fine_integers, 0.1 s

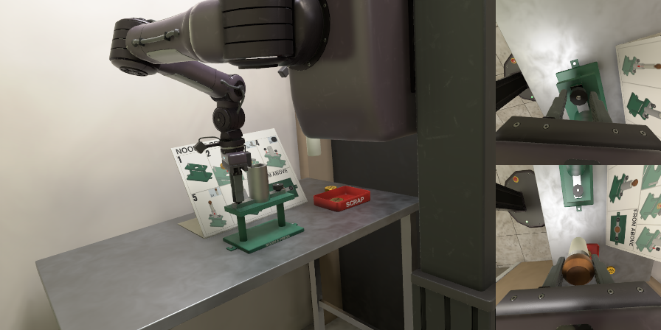R 465 -243 312, 0 1 -100, 100 1 0, 45. L 474 43 144, 0 1 -100, 94 -35 0, 39. Base. Camera -367 558 421, 82 -54 -20, -57 -81 -11
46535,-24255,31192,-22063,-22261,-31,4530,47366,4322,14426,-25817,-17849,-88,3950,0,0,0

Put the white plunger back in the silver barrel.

46517,-24251,31229,-22073,-22273,-24,3024,47388,4256,14455,-20553,-23777,-153,3950,10,11,0
